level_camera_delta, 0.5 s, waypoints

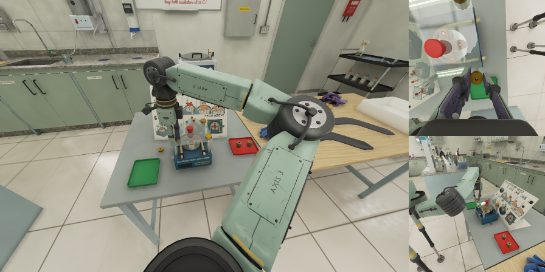R -121 353 402, 0 100 0, 0 0 -100, 25. Base. Camera 1311, 0 65 76, 100 0 0

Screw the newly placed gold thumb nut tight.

R501500501500638500493 B500500500
